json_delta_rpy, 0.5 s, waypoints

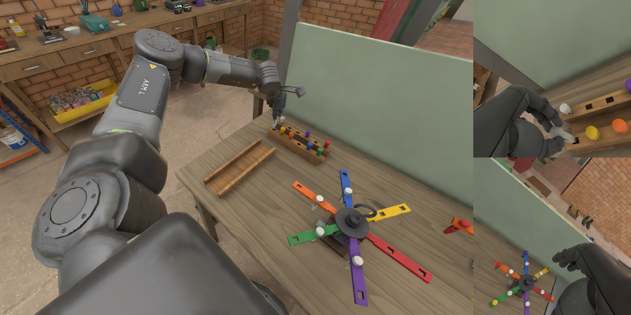R 416 -285 510, 0 0 -100, 100 0 0, 96, tips 15 -12 123, 21 106 124, 4 106 125, -13 107 122, -28 104 102. L 611 395 117, 0 0 -100, -96 -27 0, 10, tips 15 -35 125, 24 -60 126, 6 -62 125, -10 -40 61, -21 -39 55. Base. Head 45 48. Camera 60 56 587, 45 47 -76, 71 -71 -2

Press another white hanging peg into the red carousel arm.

{"right": {"position": {"x": -0.3, "y": 0.0, "z": 0.1}}, "left": {"position": {"x": -46.2, "y": -64.6, "z": 64.8}, "rotation": {"roll": 0.0, "pitch": 0.0, "yaw": 22.6}, "grip": 0.00, "thumb": {"thumb_x": 0.9, "thumb_y": -12.5, "thumb_z": -3.8}, "index": {"index_x": -1.2, "index_y": 5.9, "index_z": -1.8}, "middle": {"middle_x": -0.2, "middle_y": 6.2, "middle_z": -2.6}, "ring": {"ring_x": 0.0, "ring_y": -0.9, "ring_z": -4.3}, "little": {"little_x": 0.6, "little_y": -1.2, "little_z": -2.4}}, "head": {"pan": -0.1, "tilt": 0.0}}
